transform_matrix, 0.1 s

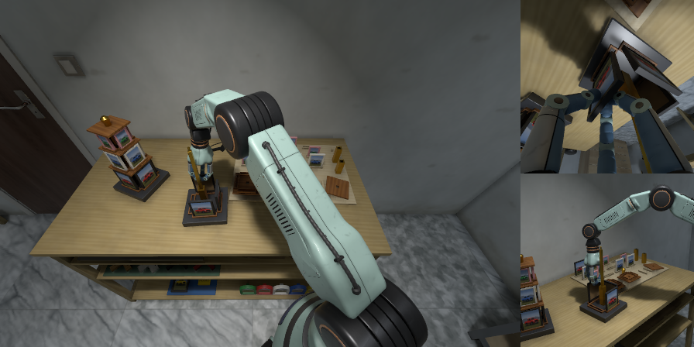R 625 42 135, -5 19 -98, -87 48 14, 4, tips 0 -19 145, 5 1 146, -6 2 145. Base. Head -34 47. Camera 35 166 764, 56 -38 -74, -56 -83 0
matrix: -0.497 -0.866 -0.048 0.625 -0.856 0.481 0.191 0.042 -0.143 0.136 -0.980 0.135; gripper: 0.004; thumb: 0.000 -0.019 0.145; index: 0.005 0.001 0.146; middle: -0.006 0.002 0.145
base: 0.000 0.000 0.000
head: -0.593 0.826

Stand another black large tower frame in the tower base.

matrix: -0.506 -0.862 -0.046 0.626 -0.851 0.489 0.192 0.039 -0.142 0.136 -0.980 0.132; gripper: 0.008; thumb: 0.000 -0.006 0.139; index: -0.014 -0.009 0.132; middle: 0.013 -0.007 0.133
